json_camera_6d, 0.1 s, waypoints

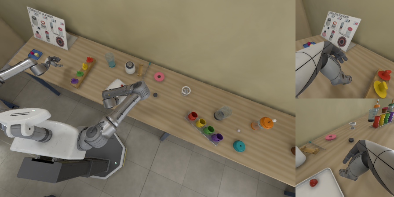R -193 -38 1388, 1 -32 95, 100 4 1, 10, tips 16 32 134, 16 70 135, 7 47 80, -11 43 71. L -778 -320 1373, 51 -6 86, 57 77 -28, 51, tips 13 -17 134, 25 -84 136, 7 -85 136, -11 -85 131. Base. Camera 1365, 2 -36 -93
{"right": {"position": [-0.193, -0.038, 1.388], "rotation": [0.039, -0.946, -0.323, 0.999, 0.039, 0.006], "gripper": 0.010, "thumb": [0.016, 0.032, 0.134], "index": [0.016, 0.070, 0.135], "middle": [0.007, 0.047, 0.080], "ring": [-0.011, 0.043, 0.071]}, "left": {"position": [-0.778, -0.320, 1.373], "rotation": [0.646, -0.630, -0.431, 0.566, 0.774, -0.285], "gripper": 0.051, "thumb": [0.013, -0.017, 0.134], "index": [0.025, -0.084, 0.136], "middle": [0.007, -0.085, 0.136], "ring": [-0.011, -0.085, 0.131]}, "base": [0.000, 0.000, 0.000]}

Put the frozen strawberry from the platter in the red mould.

{"right": {"position": [-0.192, -0.037, 1.388], "rotation": [0.051, -0.945, -0.323, 0.999, 0.051, 0.008], "gripper": 0.010, "thumb": [0.016, 0.032, 0.134], "index": [0.017, 0.069, 0.136], "middle": [0.006, 0.047, 0.079], "ring": [-0.011, 0.043, 0.071]}, "left": {"position": [-0.777, -0.320, 1.373], "rotation": [0.650, -0.621, -0.437, 0.555, 0.781, -0.285], "gripper": 0.051, "thumb": [0.013, -0.016, 0.134], "index": [0.025, -0.084, 0.136], "middle": [0.006, -0.085, 0.136], "ring": [-0.011, -0.085, 0.131]}, "base": [0.048, 0.056, 0.002]}
